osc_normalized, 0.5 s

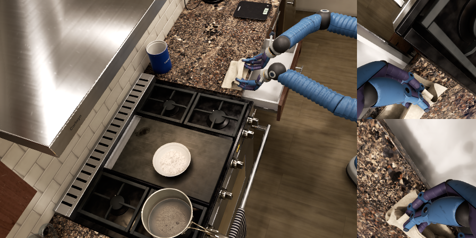R 784 -658 966, 80 -56 -20, -16 12 -98, 0, tips 14 36 144, 25 46 143, 6 48 144, -10 43 138. L 883 -549 965, 64 -76 -11, 8 -8 99, 0, tips 14 -36 143, 24 -49 143, 6 -50 143, -11 -44 139. Camera 1418 565 2310, -9 -61 -79, -92 36 -17

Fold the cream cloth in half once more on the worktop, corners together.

[-0.035, 0.023, -0.040, 0.099, 0.091, -0.002, 1.00, 0.000, 0.000, 0.000, 0.000, 0.000, 0.000, 0.000, 0.000, 0.000, 0.000, 0.000, 0.000, -0.038, 0.019, -0.046, 0.073, 0.070, -0.001, 0.99, -0.006, 0.038, 0.009, 0.002, -0.019, 0.009, -0.001, -0.007, 0.007, 0.000, 0.000, 0.000]
